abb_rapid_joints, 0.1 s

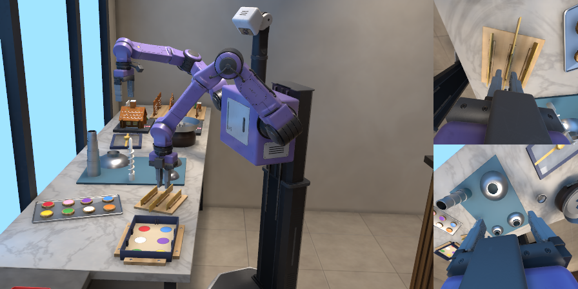R joints 157 61 35 88 74 123 -167, 476 -436 312, 0 0 -100, -66 -75 0, 94. L joints 145 -14 26 106 6 -43 95, 439 39 78, 0 0 -100, 77 -64 0, 20. Torso joints 705. Base. Camera 859 1482 723, -38 -87 -31, -92 39 3
T_ROB_R: MoveAbsJ [157.1,61.0,34.8,87.9,73.8,123.1,-167.0], vmax, fine, tool0;
T_ROB_R: g_MoveTo 94.0;
T_ROB_L: MoveAbsJ [145.4,-14.4,25.6,105.8,5.9,-43.5,94.6], vmax, fine, tool0;
T_ROB_L: g_MoveTo 19.7;
Set_torso [705.3];
Set_base [0.0,0.0,0.0];

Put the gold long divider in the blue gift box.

T_ROB_R: MoveAbsJ [157.2,61.0,34.8,87.8,73.8,123.2,-167.0], vmax, fine, tool0;
T_ROB_L: MoveAbsJ [140.6,-14.0,25.4,103.4,1.0,-41.8,97.1], vmax, fine, tool0;
Set_base [-0.1,0.0,0.0];
